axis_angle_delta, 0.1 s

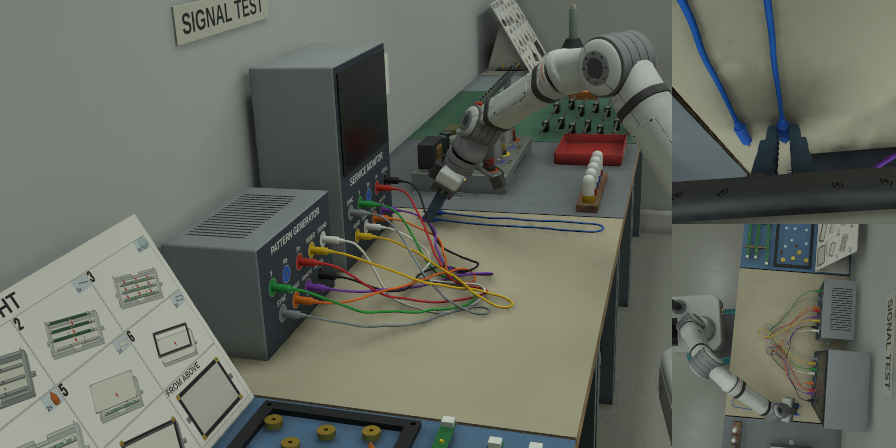R 583 -468 17, 50 -10 -86, 19 98 0, 11. Camera 380 1316 631, 21 -92 -33, -98 -20 -7

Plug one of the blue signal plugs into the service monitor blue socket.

position: 0.0 0.0 0.8; gripper: 0.0
